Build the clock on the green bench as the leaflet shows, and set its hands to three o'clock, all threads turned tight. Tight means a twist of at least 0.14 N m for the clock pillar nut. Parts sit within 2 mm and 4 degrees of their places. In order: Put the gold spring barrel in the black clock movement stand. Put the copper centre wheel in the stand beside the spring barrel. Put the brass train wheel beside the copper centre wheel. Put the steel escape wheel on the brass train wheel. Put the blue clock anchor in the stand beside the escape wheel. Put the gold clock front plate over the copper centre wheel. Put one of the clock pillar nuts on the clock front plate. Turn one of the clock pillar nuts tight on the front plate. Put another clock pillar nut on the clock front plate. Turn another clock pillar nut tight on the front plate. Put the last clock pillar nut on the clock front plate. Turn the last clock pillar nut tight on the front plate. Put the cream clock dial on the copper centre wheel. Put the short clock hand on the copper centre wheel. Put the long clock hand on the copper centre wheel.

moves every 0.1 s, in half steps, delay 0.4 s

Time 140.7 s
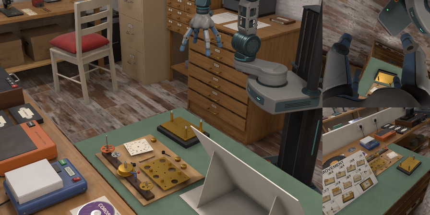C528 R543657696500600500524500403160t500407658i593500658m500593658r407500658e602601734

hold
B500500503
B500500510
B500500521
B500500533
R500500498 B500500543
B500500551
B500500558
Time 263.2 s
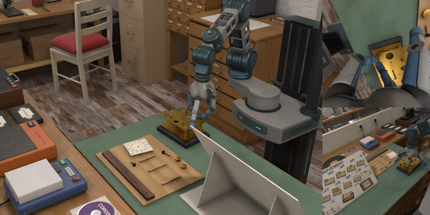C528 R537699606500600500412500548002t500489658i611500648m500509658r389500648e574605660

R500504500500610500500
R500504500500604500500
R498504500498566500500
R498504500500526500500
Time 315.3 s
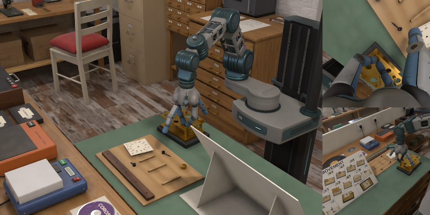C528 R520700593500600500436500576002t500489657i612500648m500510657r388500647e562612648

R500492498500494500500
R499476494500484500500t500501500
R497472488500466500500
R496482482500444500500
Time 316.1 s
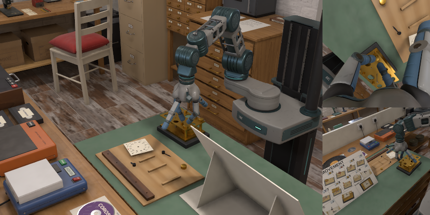C528 R520695591500600500423500564012t500485658i624500638m500516658r376500638e562611648

R495494465500424500500
R496504457500424500500
R497514447500424500500
R496522439500424502500
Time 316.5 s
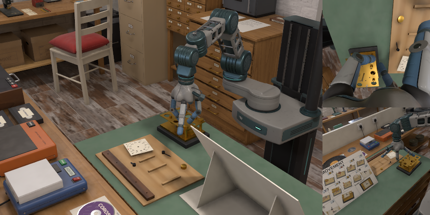C528 R519692586500600500401500514012t500485658i624500638m500516658r376500638e560613644

R497528431500424502500e481530444
R495532423500424502500
R494534419500424500500
R492534415500428500500
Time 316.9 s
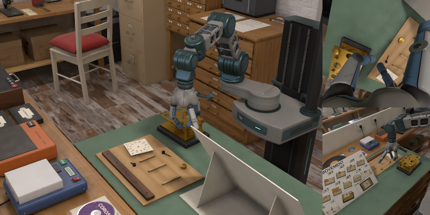C528 R518694576501600500409501460012t500485658i624500638m500516658r376500638e556614638

R493530425500440502500
R495522443498456502500
R497512468498474502500
hold
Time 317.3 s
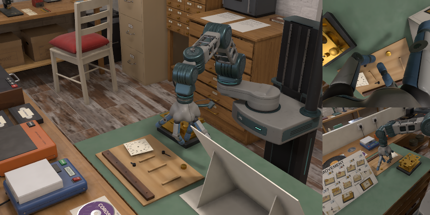C528 R517700560501600501444501417012t500485658i624500638m500516658r376500638e551621624

R500500496
hold
R500500500500500500500
R500504502
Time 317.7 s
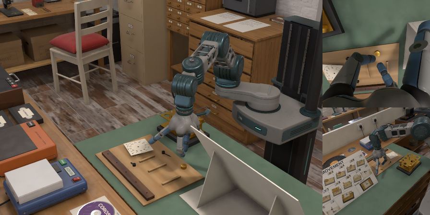C528 R516705550500600500469500405012t500485658i624500638m500516658r376500638e548626613

R500520500
R502538498
R502546498e498520496
R502542500e498524498
R500536500e498514496
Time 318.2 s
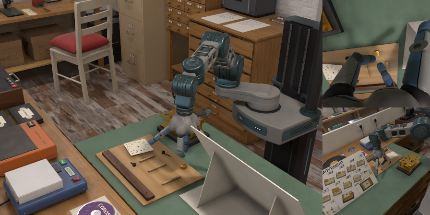C528 R516705550500600500469500405012t500485658i624500638m500516658r376500638e548626613

R500528500e498508498
R500516500
hold
hold
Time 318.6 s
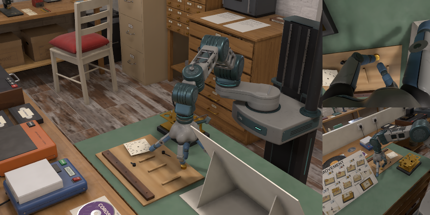C528 R516713550500600500469501405012t500485658i624500638m500516658r376500638e547630612

Rt500506500m500495500
hold
Rt500506500m500495500
Rt500506500m500494500
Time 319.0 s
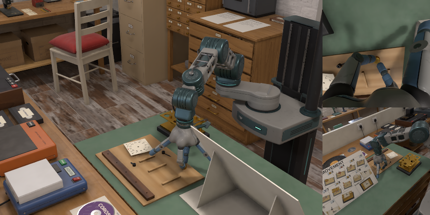C528 R516717550500600500469500405012t500485658i624500638m500516658r376500638e547631611

Rt500501499m500499499
Rt500504497i499500501m500494496r501500501
Rt500507495i496500504m500490493r504500504
Rt500508496i493500506m500488494r507500506
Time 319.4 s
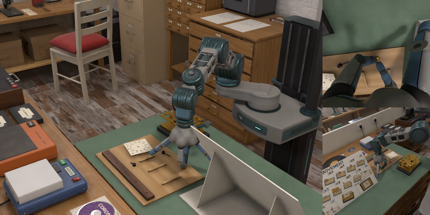C528 R516717550500600500469500405002t500490658i624500638m500512658r376500638e547631612

R500500498t500508496i493500506m500488494r507500506
R500494498i493500505r507500505
R500484500i493500505r507500505
R500472500i493500505r507500505
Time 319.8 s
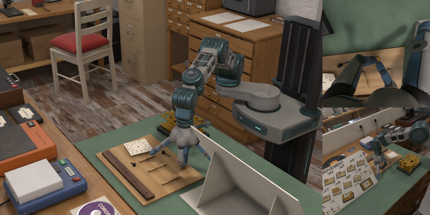C528 R516717550500600500469500405002t500491658i623500639m500512658r377500639e547631612

R500464500i493500505r507500505
R500460500i493500505r507500505
R500464500i493500504r507500504
R500476500
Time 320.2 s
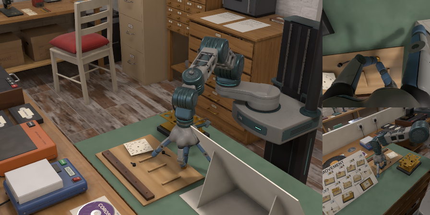C528 R516715549500600500469500405002t500491658i614500646m500512658r386500646e547630612

hold
Ri496500502r503500501
Ri496500502r504500502
hold
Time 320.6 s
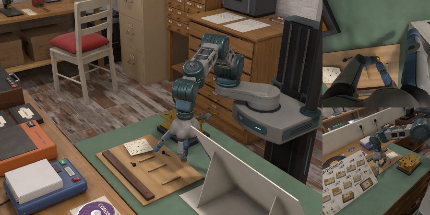C528 R516708549500600500469500405002t500491658i606500652m500512658r394500652e548627613

R497494514500490500500i497500501r504500502
R492484537500474500500
R490472565500454500500
R490464587500436500500
R490458600500428500500
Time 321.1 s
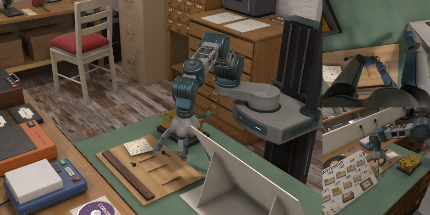C528 R516707550500600500470500405002t500491658i600500655m500512658r400500655e548627613

R492456604502424500500e526468583
R492458604502422500500
R492460604502422500500
R490462604502422498500
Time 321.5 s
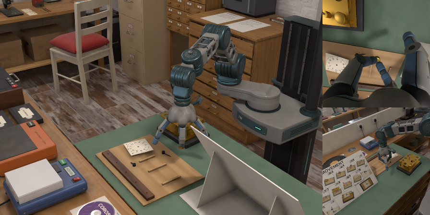C528 R514701564500600500506500400002t500491658i598500655m500512658r402500656e550621623

R486462605502422498500
R482468607502422500500
R482478609502422500500
R482490607502424500500
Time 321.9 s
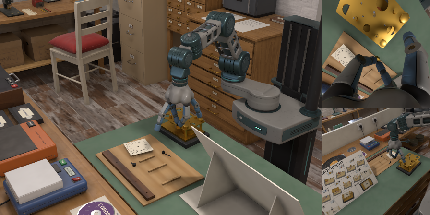C528 R513692586499600499559500419002t500491658i598500655m500512658r402500656e555614641

R482500603502426500500
R485504589502436500500
R492506566500452500500
R494506538500470500500
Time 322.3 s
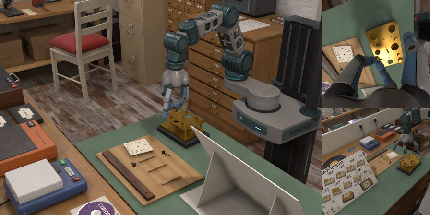C528 R509686608500600500593500463002t500491658i598500655m500512658r402500656e561609655

R496504516
hold
hold
hold
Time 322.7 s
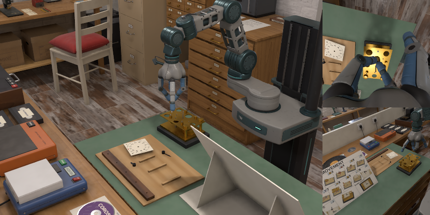C528 R507687625500600499600500504002t500491658i598500655m500512658r402500656e565606665

R502518500
R502538498e498514496
R500542500e494512495
R500534500e494508495
R500524498
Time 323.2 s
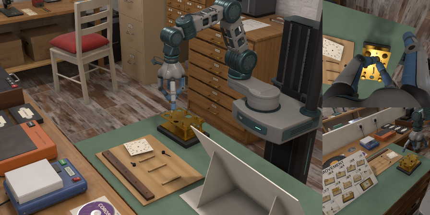C528 R506688626500600500600500507002t500491658i598500655m500512658r402500656e565606665

R502516500
R500510502
R498506500
hold
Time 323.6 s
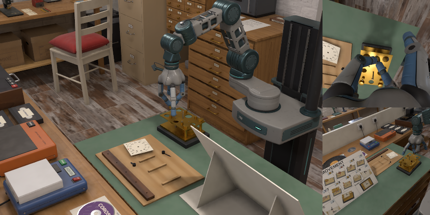C528 R507695626500600500600500507002t500491658i598500655m500512658r402500656e564608664

R500500500
hold
R500500500
hold
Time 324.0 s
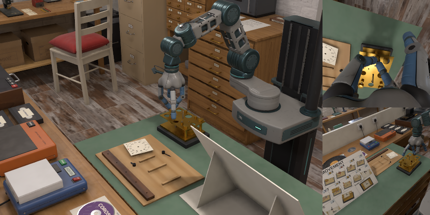C528 R507698626500600500600500507002t500491658i598500655m500512658r402500656e564609664

Rt500506497i499500501m500490495
R500502500i501500500m500491495r499500499
R500504500t500505498i503500499m500492496r497500498
R502504500i505500498r495500497
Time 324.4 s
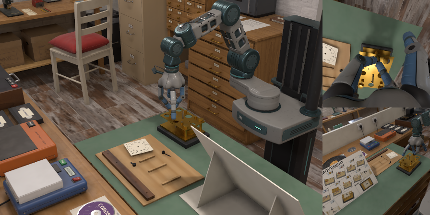C528 R507698626500600500600500507002t500491658i598500655m500512658r402500656e564609664

R504504500500522500500t500504498i505500497m500493497r494500497
R502502500500564500500i505500497r494500497
R502502500500596500500i505500497r494500497
R502502500500606500500i505500497m500494497
R502502500500608498500r496500498
